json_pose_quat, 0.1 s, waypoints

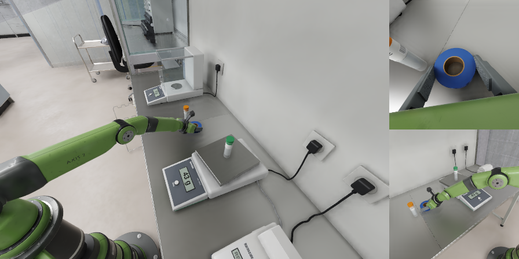R 731 -150 20, 77 -16 -62, -20 -98 0, 82. Camera 76 -446 669, 66 30 -69, 41 -91 0
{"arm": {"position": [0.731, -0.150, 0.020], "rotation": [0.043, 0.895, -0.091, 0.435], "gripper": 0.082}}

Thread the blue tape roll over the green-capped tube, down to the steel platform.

{"arm": {"position": [0.731, -0.150, 0.021], "rotation": [0.043, 0.895, -0.090, 0.436], "gripper": 0.074}}
